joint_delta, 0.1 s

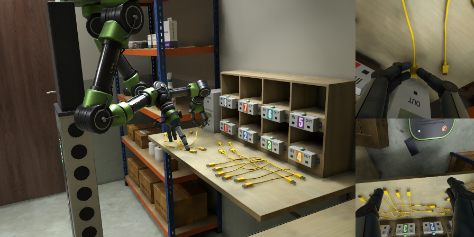R joints -28 -33 136 -43 -106 -68, 287 -213 985, 26 0 -97, 0 100 0, 126, tips 0 -75 146, 12 74 147, -12 74 147. L joints -11 22 72 -34 -108 -52, 606 181 928, 21 1 -98, -48 87 -10, 9, tips 0 12 144, 12 -15 146, -12 -15 146. Torso joints 755. Base. Camera -244 -1393 1402, 40 89 -23, 91 -42 -5

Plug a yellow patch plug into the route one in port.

R499501499499499500500t500500500i500500500m500500500 L449508504489555348491t500478489i500520491m500520491 B500500500
